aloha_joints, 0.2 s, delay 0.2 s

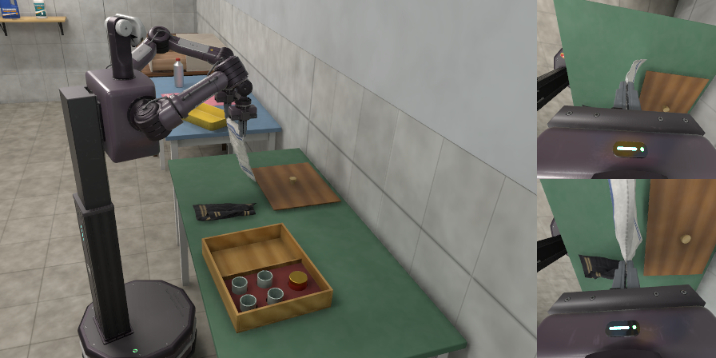R joints 120 10 -117 84 -72 31 -95, 520 -35 281, 0 0 -100, 98 -22 0, 2. L joints 121 25 -126 80 -73 31 39, 567 185 281, 0 0 -100, 98 -22 0, 2. Torso joints 781. Base. Camera -382 -1552 1027, 50 72 -48, 84 -55 5
[2.112, 0.437, -2.195, 1.403, -1.282, 0.538, 0.674, 0.02, 2.092, 0.176, -2.048, 1.470, -1.250, 0.540, -1.666, 0.02, 0.781, 0.000, 0.000, 0.000]

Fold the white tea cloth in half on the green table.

[2.079, 0.633, -2.172, 1.724, -1.226, 0.354, 0.813, 0.00, 2.012, 0.230, -1.994, 1.719, -1.198, 0.371, -1.456, 0.00, 0.781, 0.000, 0.000, 0.000]
